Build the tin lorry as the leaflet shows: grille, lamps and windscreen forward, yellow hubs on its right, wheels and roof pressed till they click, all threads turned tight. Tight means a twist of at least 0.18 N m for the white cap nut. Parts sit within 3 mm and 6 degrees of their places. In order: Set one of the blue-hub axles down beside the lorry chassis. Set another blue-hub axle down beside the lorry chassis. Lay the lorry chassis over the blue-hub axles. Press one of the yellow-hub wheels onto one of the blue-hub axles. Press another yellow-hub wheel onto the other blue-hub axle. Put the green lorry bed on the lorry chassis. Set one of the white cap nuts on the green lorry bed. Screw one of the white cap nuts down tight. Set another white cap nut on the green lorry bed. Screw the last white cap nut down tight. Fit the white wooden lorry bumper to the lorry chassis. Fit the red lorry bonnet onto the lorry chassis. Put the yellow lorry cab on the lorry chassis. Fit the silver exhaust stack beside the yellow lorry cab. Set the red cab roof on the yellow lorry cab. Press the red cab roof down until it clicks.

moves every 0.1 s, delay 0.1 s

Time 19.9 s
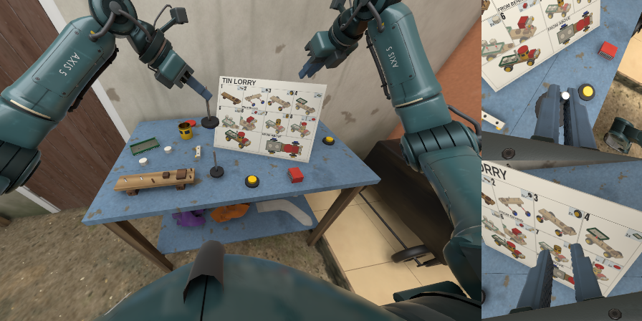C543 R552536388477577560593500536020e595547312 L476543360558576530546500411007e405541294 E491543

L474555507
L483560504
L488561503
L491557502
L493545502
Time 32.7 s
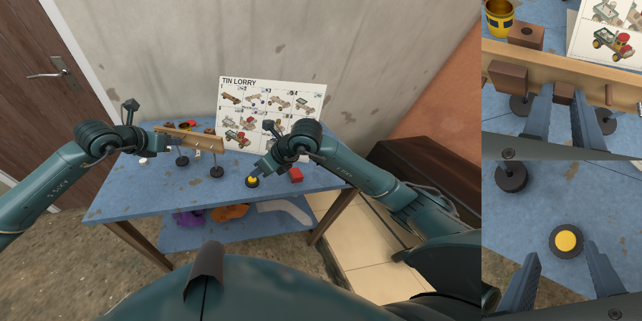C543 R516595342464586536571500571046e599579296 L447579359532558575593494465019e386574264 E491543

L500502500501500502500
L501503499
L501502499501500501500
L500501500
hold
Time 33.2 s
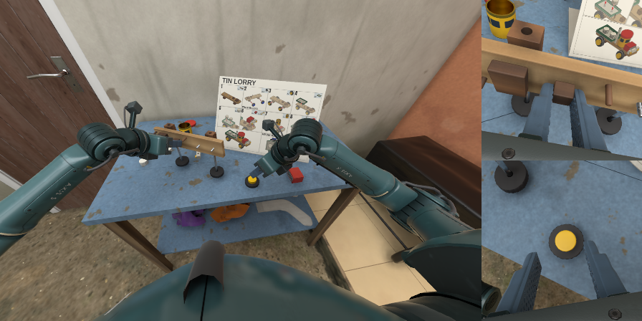C543 R516595342464586536571500571046e599579296 L448580359530558575594497465019e386575264 E491543

hold
hold
L502505500500500502500
L503511500501501503500
L502519500501501502500e500504496
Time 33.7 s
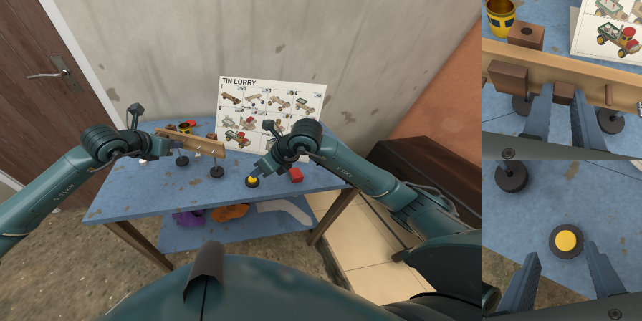C543 R516595342464586536571500571046e599579296 L448582359529559575593499464019e387575264 E491543

L501525500
L500527500
L500529499
L500525500
L500520500
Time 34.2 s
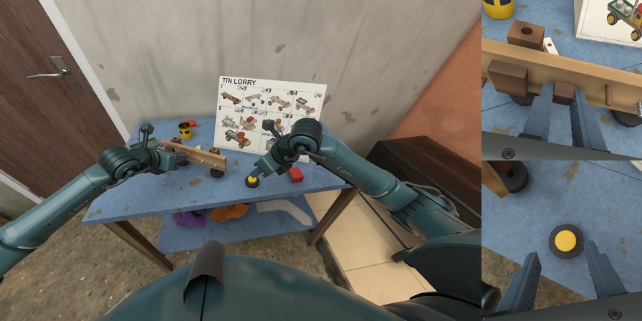C543 R516595342464586536571500571046e599579296 L448596359529559576593501464019e387579261 E491543

L501514500
L501509499
L500504499
hold
hold
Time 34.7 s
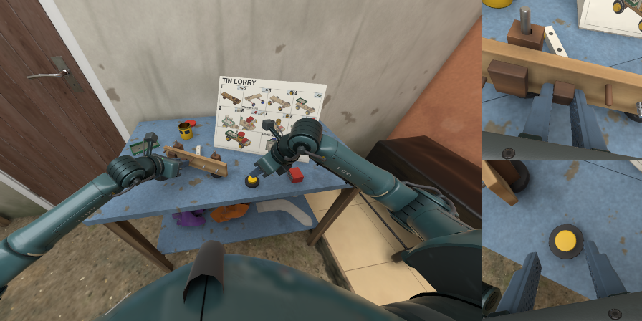C543 R516595342464586536571500571046e599579296 L448602359529558576593501464019e388582259 E491543

R498508503
R496516505
R495520507
R494521508
R494520507
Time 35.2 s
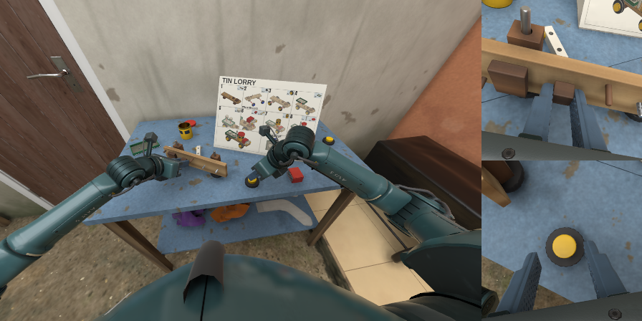C543 R514601344464586536571500571046e598581295 L448602359529558576593501464019e388582258 E491543

R495518506
R495515505
R495513504
R497507502
R499502501
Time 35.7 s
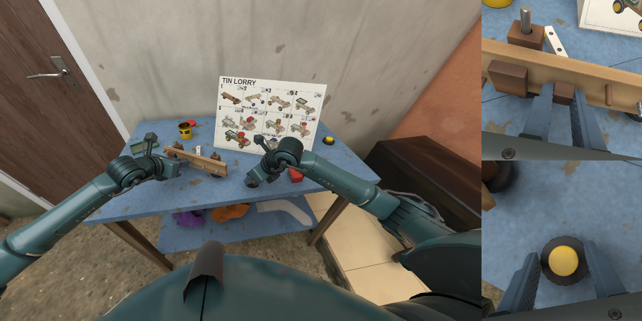C543 R511610347464586536571500571046e595585294 L448602359529558576593501464019e388582258 E491543

hold
R500500500500500501472
hold
hold
hold
hold
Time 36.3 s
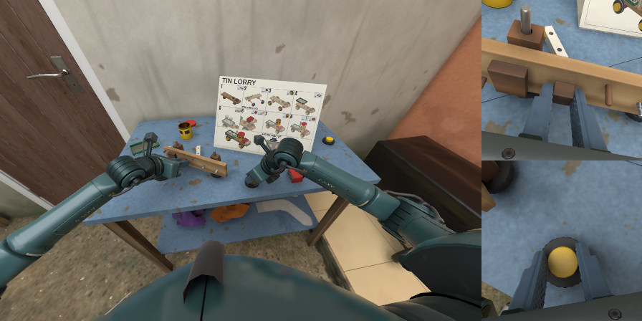C543 R511610347463586536571501571030e595585294 L448602359529558576593501464019e388582258 E491543

hold
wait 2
R500489500
R500477500
R497464500
R494455501
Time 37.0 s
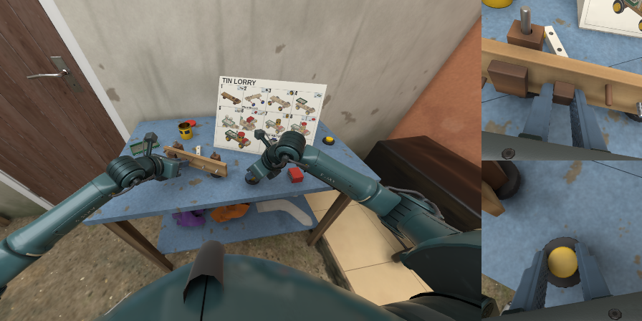C543 R511604347463586536571500571029e595583295 L448602359529558576593501464019e388582258 E491543

R490448500500500499500
R484446500
R469457500
R454471500
R447486500501501500500
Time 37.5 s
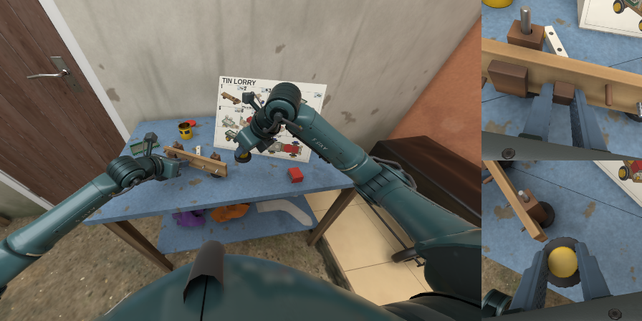C543 R500578347464586536571500571029e583573309 L448602359529558576593501464019e388582259 E491543

R448496500
R459502499
R473504500
R487503500
R496501500
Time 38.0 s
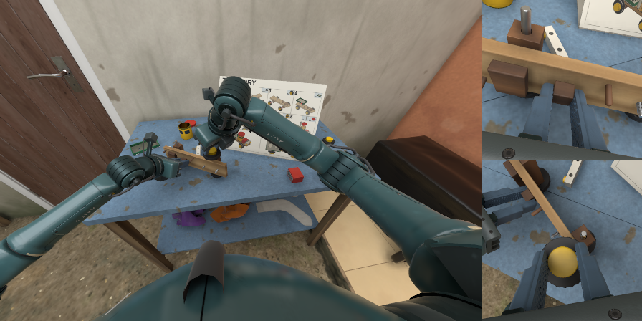C543 R478576347464586537571499570029e561569316 L448602359529558576593501464019e388582258 E491543

hold
hold
R501502511
R502503521e500500500
R503504523
R502504521
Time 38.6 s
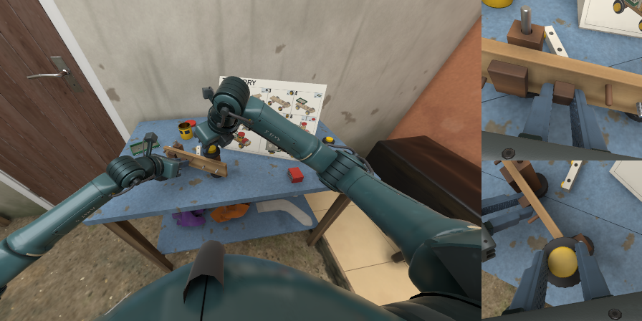C543 R478577352464586537571500570029e560569316 L448602359529558576593501464019e388582258 E491543

R501506513
R500507504
R500505500
hold
hold
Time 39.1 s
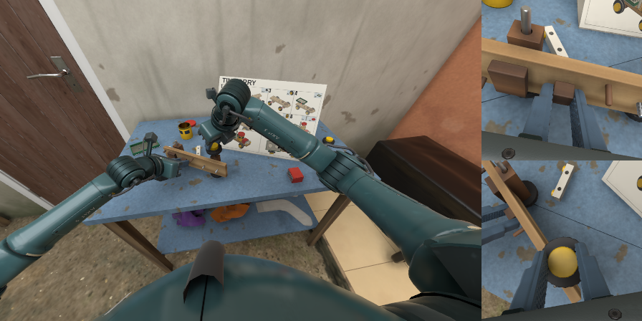C543 R478580357464586537571500570029e561569316 L448602359529558576593501464019e388582258 E491543

R500502499499500500500
R501504499
R501505499
R500505499
R500505500
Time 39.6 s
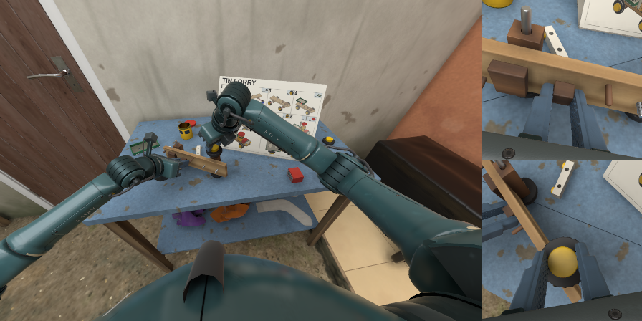C543 R479582357464586537571500570029e561570315 L448602359529558576593501464019e388582258 E491543

R500505500
R500505500
R500505500
R500505500
R500505500
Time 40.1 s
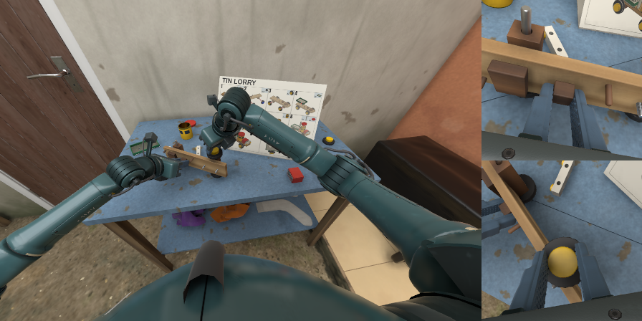C543 R479585357464586537571500570029e562571315 L448602359529558576593501464019e388582258 E491543

R500505500
R500500500 L500500500
hold
hold
hold
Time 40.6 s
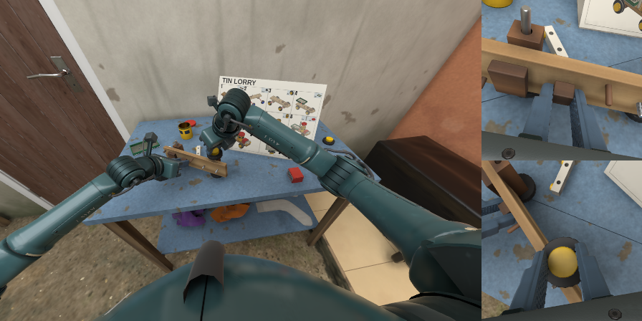C543 R478585357464586536571500570029e562572315 L448602359529558576593501464019e388582258 E491543

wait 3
R500503500
R500506500
R500508500
R500511500499500500500
R500514500
R501517500
R501520500
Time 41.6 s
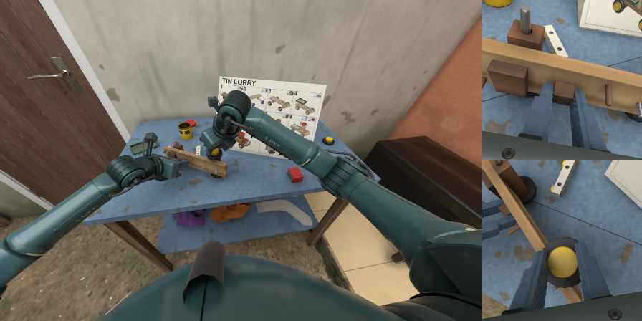C543 R478585357462585538571500570029e562572315 L448602359529559576593501464019e388582259 E491543

R501521500
R501522499
R501523500
R501523500
hold
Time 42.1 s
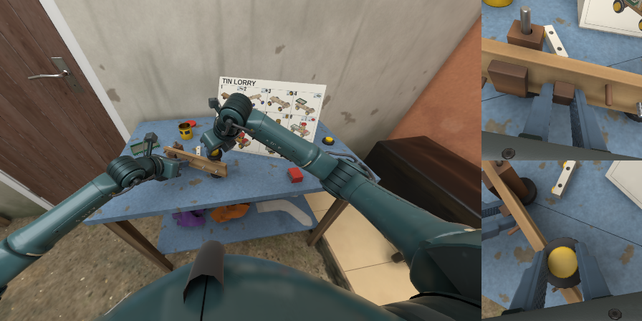C543 R478586358461584539571500570029e563573314 L448602359529559576593501464019e388582259 E491543

hold
R501521500
R501517500
R501512500
R500508500
R500505500
R500503500
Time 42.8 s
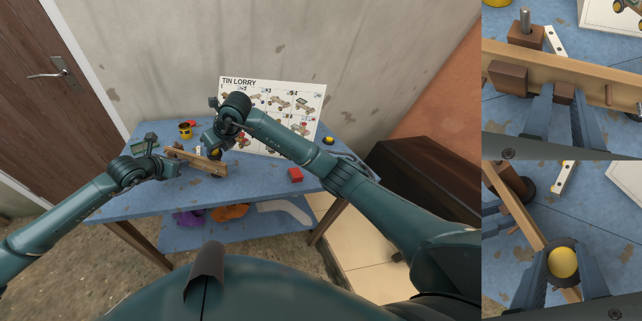C543 R478585357462585537571501570029e563572314 L448602359529559576593501464019e388582259 E491543

hold
hold
R500500500500500500500
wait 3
R500500500500500500513
hold
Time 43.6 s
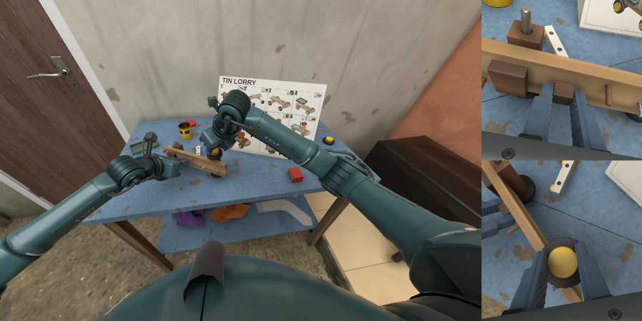C543 R478585357463585537571501570029e562572314 L448602359529559576593501464019e388582259 E491543

hold
hold
hold
R503495497
R507486494500500499504
R511478493
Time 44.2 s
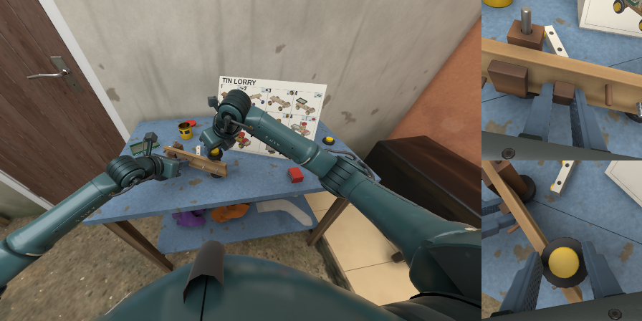C543 R479585356463585537571501570042e563572315 L448602359529559576593501464019e388582258 E491543

R515473493
R524469500
R534466509
R544471515500502500500
R551478519501505501500
